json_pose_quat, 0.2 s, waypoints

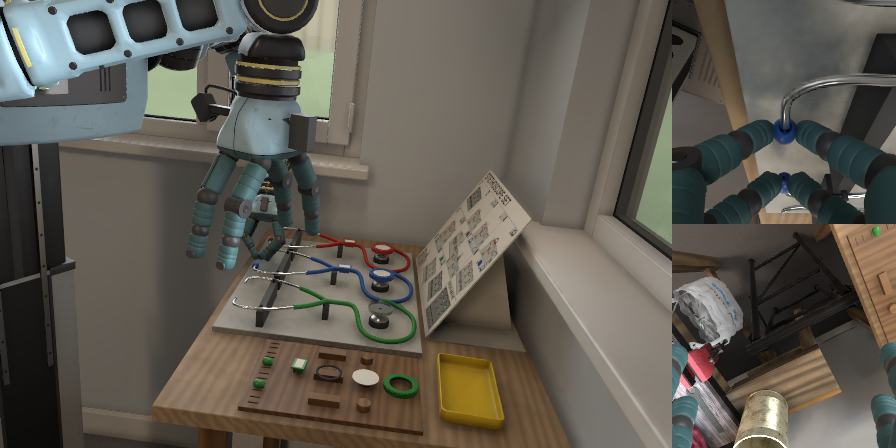R 535 -68 334, 0 0 -100, 0 100 0, 112, tips 19 -66 131, 19 66 131, -19 66 131, -19 -66 131. L 114 450 45, 22 -41 -88, 88 47 0, 10, tips 18 13 131, 19 -13 131, -19 -9 130, -19 10 129. Base. Camera 868 -474 522, -49 81 -31, 83 54 9
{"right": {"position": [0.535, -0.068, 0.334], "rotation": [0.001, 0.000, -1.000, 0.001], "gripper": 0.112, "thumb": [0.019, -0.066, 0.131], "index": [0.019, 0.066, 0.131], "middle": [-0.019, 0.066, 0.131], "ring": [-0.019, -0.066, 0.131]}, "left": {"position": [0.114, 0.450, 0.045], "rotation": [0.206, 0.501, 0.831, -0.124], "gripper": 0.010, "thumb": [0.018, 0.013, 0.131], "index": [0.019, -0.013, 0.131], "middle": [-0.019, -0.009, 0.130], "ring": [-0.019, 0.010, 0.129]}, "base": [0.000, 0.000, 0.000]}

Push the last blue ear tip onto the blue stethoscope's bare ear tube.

{"right": {"rotation": [0.000, 0.000, -1.000, 0.001]}, "left": {"position": [0.114, 0.450, 0.048], "gripper": 0.000, "thumb": [0.018, 0.011, 0.130], "index": [0.019, -0.009, 0.129], "ring": [-0.019, 0.011, 0.130]}}
